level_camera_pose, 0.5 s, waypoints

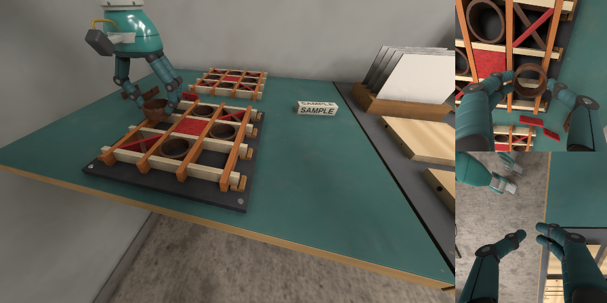R 212 121 1, 0 100 0, 19 0 98, 15, tips 0 -17 145, 12 15 147, -12 16 146. L -151 149 317, 1 100 2, -98 0 19, 50, tips 0 33 145, 12 -34 146, -12 -34 147. Base. Head 42 42. Camera 1041, 0 67 74, 100 0 0
R553530250500600500519500598015t500500500i500500500m500500500 L462537329501600502402500519050t500500500i500500500m500500500 B500500500 E500500

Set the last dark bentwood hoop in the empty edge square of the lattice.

L463539327501600501402501519035t500466487i500529492m500530491 E499500
